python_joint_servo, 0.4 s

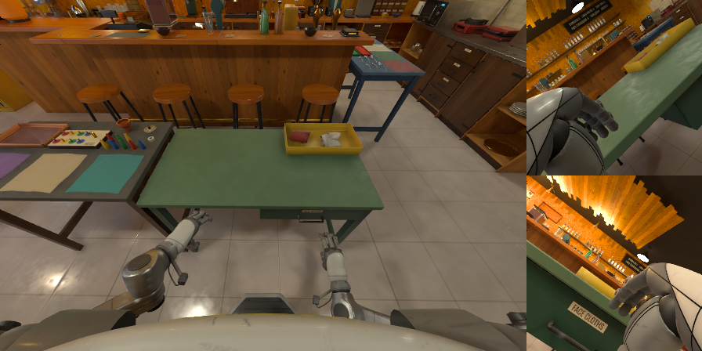R joints -4 47 -71 90 -92 -71 138, 376 -248 765, 77 0 -64, 64 0 77, 69, tips 12 8 134, 25 93 136, 7 93 135, -11 94 132. L joints -15 56 -47 128 -40 -35 76, 391 225 875, 39 -13 -91, -86 30 -41, 80, tips 11 -3 134, 25 -99 136, 6 -99 135, -11 -100 131. Torso joints 820. Base. Head 0 50. Camera 129 0 1515, 64 0 -77, 0 -100 0
right.servo_j([-0.075, 0.820, -1.237, 1.569, -1.602, -1.241, 2.401])
right.gripper.move(0.069)
right.move_thumb(0.012, 0.008, 0.134)
right.move_index(0.025, 0.093, 0.136)
right.move_middle(0.007, 0.093, 0.135)
right.move_ring(-0.011, 0.094, 0.132)
left.servo_j([-0.270, 0.977, -0.815, 2.231, -0.693, -0.614, 1.331])
left.gripper.move(0.080)
left.move_thumb(0.011, -0.003, 0.134)
left.move_index(0.025, -0.099, 0.136)
left.move_middle(0.006, -0.099, 0.135)
left.move_ring(-0.011, -0.100, 0.131)
torso.move(0.820)
base.move(0.000, 0.000, 0.000)
head.move(-0.002, 0.871)

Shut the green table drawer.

finish()
